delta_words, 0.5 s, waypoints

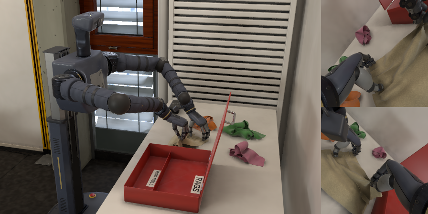R 113 856 1713, 15 99 0, 99 -15 -4, 0, tips 13 36 125, 17 49 125, 4 46 125, -12 47 122, -28 49 110. L 207 925 1848, 2 100 -2, -77 2 63, 70, tips 15 -4 124, 21 -89 125, 4 -89 125, -12 -89 122, -28 -92 108. Base. Camera 1747, 0 38 93, 100 0 0

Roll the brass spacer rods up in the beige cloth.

R up 1 open 1t504523491i503486494m501495497r500500500l500501500 L down 8 tipaway 0 open 1t500500500i500500500m500500500r500500500l500500500 B500500500
